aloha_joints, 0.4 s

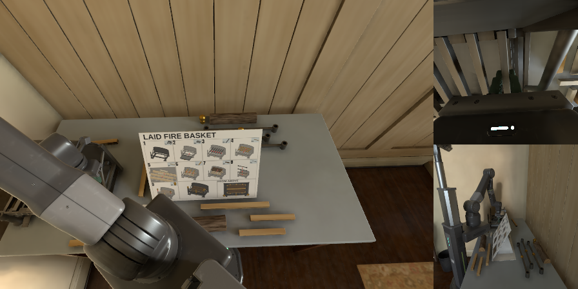R joints -8 51 110 0 18 59, 436 -13 88, 0 0 -100, -78 -63 0, 15. Torso joints 521. Base. Camera -124 -55 809, 34 -43 -83, -78 -62 0
[-0.138, 0.893, 1.926, 0.003, 0.322, 1.023, 0.13, 0.521, 0.000, 0.000, 0.000]

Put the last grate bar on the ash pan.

[-0.138, 0.893, 1.927, 0.003, 0.323, 1.023, 0.27, 0.521, 0.000, 0.000, 0.000]
